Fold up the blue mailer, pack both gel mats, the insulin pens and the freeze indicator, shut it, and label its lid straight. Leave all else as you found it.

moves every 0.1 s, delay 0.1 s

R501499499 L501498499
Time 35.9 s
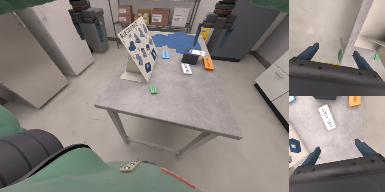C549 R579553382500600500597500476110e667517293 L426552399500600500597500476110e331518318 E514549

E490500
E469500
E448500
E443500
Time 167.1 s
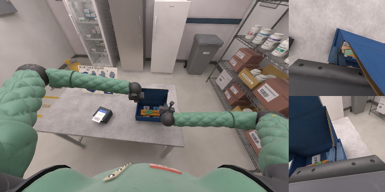C549 R543666370514544589599503483002e657614305 L485662374502595532600498500002e363573344 E500549

R500511491515497496500 L496515489515503500500
R502511491515496496500 L496515489515504501500
R502511492514495495500e498506496 L495515490514505502500
R501507494509497497500e498503501 L496510493508504501500
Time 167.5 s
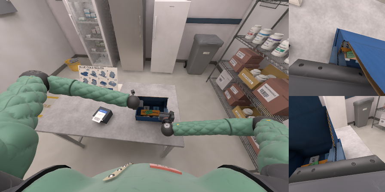C549 R544672367510521597599502489002e656620300 L483668370505584555600499494002e362581341 E500549

R500502497503499499500
L499502499499500500500
hold
L499502499499500500528
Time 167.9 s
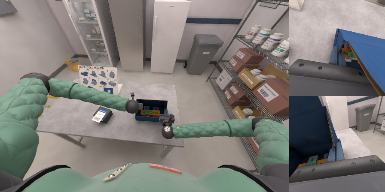C549 R544673366509515598600500491002e656621300 L483669369505580559600500491002e361583340 E500549

hold
hold
hold
R499498499 L499496498
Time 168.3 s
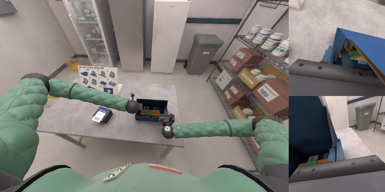C549 R544673366508517598600501491002e656620300 L483670369505581559600500491030e362584340 E500549

L498482487500501501500e499489502
L496464474500501502540e496481502
L487453474500502503540e486474496
L477452481499505503524e473466487
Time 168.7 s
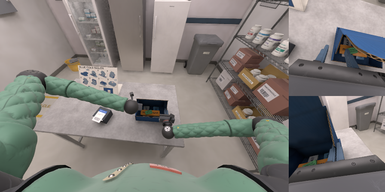C549 R544673366508516598600501491002e656620300 L482660362505581559599502490062e360579340 E500549

L475459489496512504500e468461481
L481469495494519506500e473457483
L486473502493522508500
L490476507492523509500
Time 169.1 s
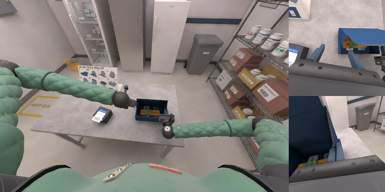C549 R544673366509516598600501491002e657620301 L473643359510585552595508468075e349563334 E500549

L494478514492524509500
L499482519493523508500
L503485523493523508500e508467506
L506489523492523508500e516469512
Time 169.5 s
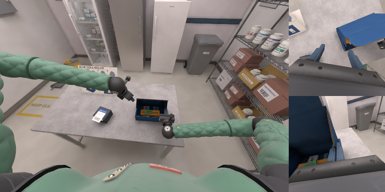C549 R544673366508517598600501491002e657620300 L471635366515592537576514436075e344546330 E500549

L510491523492524508500e521474516
L514493520493523508500
L520494515493524509500
L524495509493524509500
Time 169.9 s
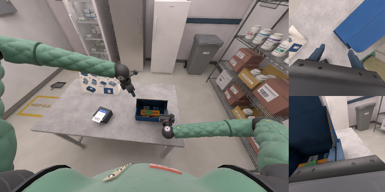C549 R544673366508517598600501491002e656620300 L476632375514597521547512412075e353534336 E500549

L527497504493524508500
L527499500493523508500e542494526
L527499498493523508500e544495525
L529499497493522508500
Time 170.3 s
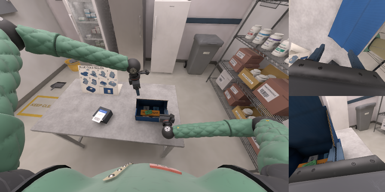C549 R544673366508517598600501491002e656620300 L488632377506600506511505401075e369529346 E500549

L541500495496514505500
L555501493499506502500e557506526
L540507487e543507518
L515512480e517510508
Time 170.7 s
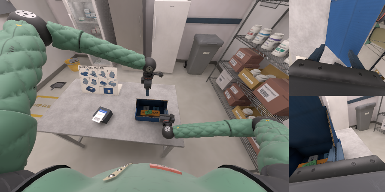C549 R544673366508517598600500491002e656620300 L507633375499600500493500400075e390529357 E500549

L498518477e501513503
L494522478
L496527482
L498530489
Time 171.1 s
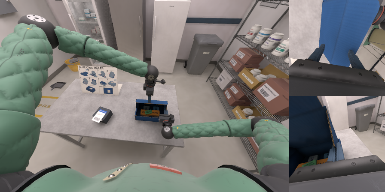C549 R543673366509515598600500491002e655621300 L508640367500600500493500400075e394532359 E500549

L500531496
L500530501500500500494e508521505
L499525506e507517504
L498521508501500500481e505517503
